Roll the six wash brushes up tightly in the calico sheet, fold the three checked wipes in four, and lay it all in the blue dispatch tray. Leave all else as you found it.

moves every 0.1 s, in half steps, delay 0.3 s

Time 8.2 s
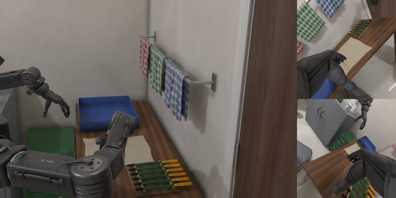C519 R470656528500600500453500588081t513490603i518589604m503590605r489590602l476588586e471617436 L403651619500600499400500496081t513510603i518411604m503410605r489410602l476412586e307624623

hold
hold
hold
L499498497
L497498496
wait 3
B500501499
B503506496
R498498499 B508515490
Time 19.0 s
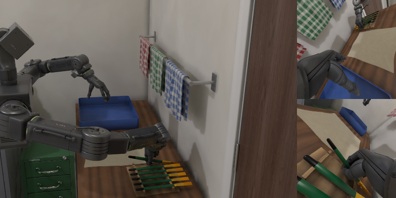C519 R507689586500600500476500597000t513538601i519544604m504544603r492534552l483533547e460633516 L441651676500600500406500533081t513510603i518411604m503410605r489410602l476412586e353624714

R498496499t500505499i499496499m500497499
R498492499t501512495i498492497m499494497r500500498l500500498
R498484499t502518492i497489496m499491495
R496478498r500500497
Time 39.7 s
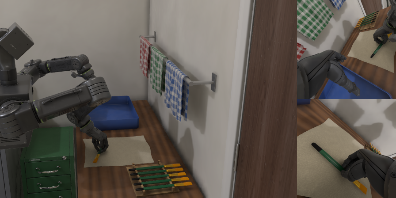C519 R451693620500600500600500494006t513530603i520550605m505548605r492534549l482534545e455605567 L441651677500600500406500533081t513510603i518411604m503410605r489410602l476412586e353624714

R503494499500492500500e504502491
R504496502500486500500i500499500r500501499e506504487
R504498502500482500500
R506498501500478500500m500501500
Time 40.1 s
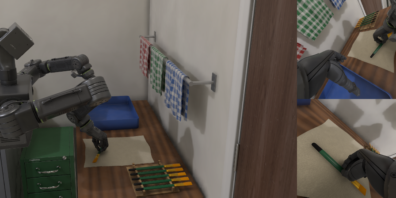C519 R451692620501600500600499495002t513533603i519548604m505547604r491535549l482534544e455605567 L441651677500600500406500533081t513510603i518411604m503410605r489410602l476412586e353624714

R506498501500478500500t499495502i501503501m500504502r500499506l500499505
R504498500500480500500e499486493
Rt500496502
Rt500498501
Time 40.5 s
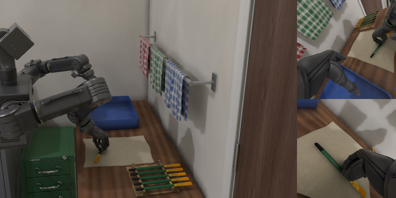C519 R452692621501600499600499506001t513533602i519548604m505546604r492535549l482534544e456605565 L441651677500600500406500533081t513510603i518411604m503410605r489410602l476412586e353624714

Rr500500502l501500501
hold
Rr500500501
hold
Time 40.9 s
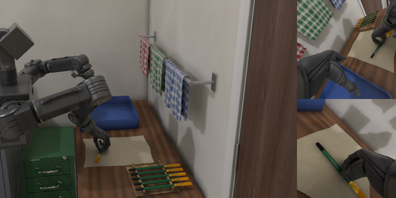C519 R452692621501600499599499513009t513528605i520550605m505550605r492534554l482533549e456603564 L441651677500600500406500533081t513510603i518411604m503410605r489410602l476412586e353624714

hold
R499496497501498498500
R497494496502496496500t500497500i500502500m500503500
R496490494502494492500
R495488491503492490500t500496500i500504500m500504500
R494486486503490488500t500497500i500504500m500504500e492480503
R494488480503490488500t500497500i500504500e491474500
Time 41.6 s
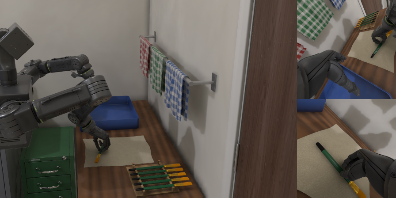C519 R452691621501600500599499513011t512528605i520551605m505550605r492534556l482533550e456603564 L441651677500600500406500533081t513510603i518411604m503410605r489410602l476412586e353624714

R494492471503492490500t500496500i500504500m500504500e494476495
R493494463
R492498456502498496500t500495500i500504500m500505500
R492500452t500497500
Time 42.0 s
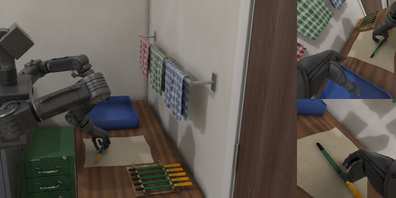C519 R452689620507600501598493518020t512523605i520555605m505555605r492534556l482533550e455600564 L441651677500600500406500533081t513510603i518411604m503410605r489410602l476412586e353624714

R494502453t500495500i500505500m500505500
R495504460
R495510469
R495514478
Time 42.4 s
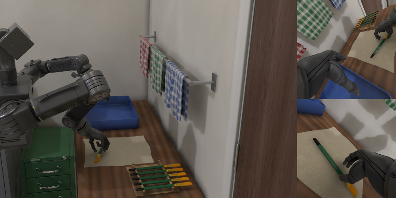C519 R451689613510599503597489520029t512519605i520560605m505560605r492534556l482533550e455598561 L441651677500600500406500533081t513510603i518411604m503410605r489410602l476412586e353624714

R497514488
R501514494
R505510498e500504504
R509508500
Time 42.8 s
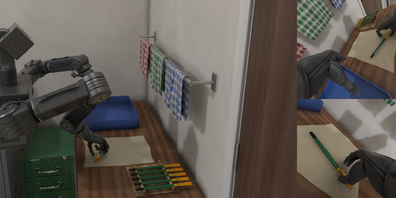C519 R450690608510599503597489520036t512515605i520563605m505564605r492534556l482533550e457599557 L441651677500600500406500533081t513510603i518411604m503410605r489410602l476412586e353624714

R513502502
R513500500
R515502501t501500500
R515500501
